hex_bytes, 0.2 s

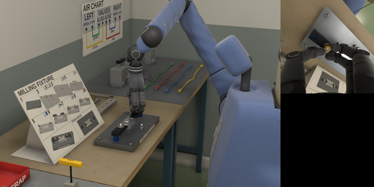R -13 696 1771, -1 100 0, 28 0 -96, 4, tips 0 -16 158, 15 17 160, -15 4 156. Base. Camera 766, 1 33 94, 100 -2 0

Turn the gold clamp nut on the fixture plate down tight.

8097F37FF7FE803A3FFFF8008277E88007DB7EA8007E47F6800800800
